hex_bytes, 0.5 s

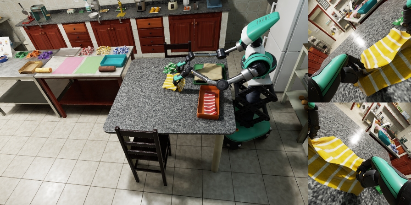R 124 1248 1793, -6 100 1, -98 -6 18, 0, tips 17 46 121, 22 59 125, 4 58 125, -13 54 122, -28 56 109. L 72 1246 1588, -9 100 2, 96 9 -27, 0, tips 18 -52 120, 31 -56 125, 4 -55 124, -13 -53 121, -27 -55 109. Base. Camera 2109, -9 68 73, 99 13 0

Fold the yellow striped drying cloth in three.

7FF8335198328047ECFFF8008008008008008008008008008008008008008008007F07D55107B87F47E1FFF8008008007F48197FA800800800800800800800800800800800800
